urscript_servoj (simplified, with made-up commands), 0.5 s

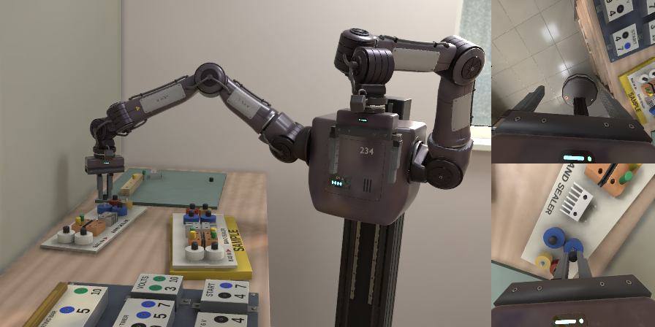R joints -23 132 -41 69 -28 57 39, 337 -724 73, 0 0 -100, 85 -52 0, 15. L joints 156 6 -142 76 -84 71 130, 494 137 318, 0 0 -100, 0 -100 0, 110. Torso joints 613. Base. Camera 1520 465 560, -84 -49 -22, -51 86 5
right: servoj([-0.4090, 2.3057, -0.7109, 1.2025, -0.4827, 1.0010, 0.6865])
right: rq_move(219)
left: servoj([2.7308, 0.0996, -2.4805, 1.3272, -1.4658, 1.2450, 2.2756])
left: rq_move(0)
set_torso([0.613])
set_base([0.000, 0.000, 0.0000])

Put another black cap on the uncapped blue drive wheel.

right: servoj([-0.4143, 2.3019, -0.7066, 1.2033, -0.4823, 0.9970, 0.6882])
right: rq_move(228)
set_base([0.000, 0.000, -0.0002])
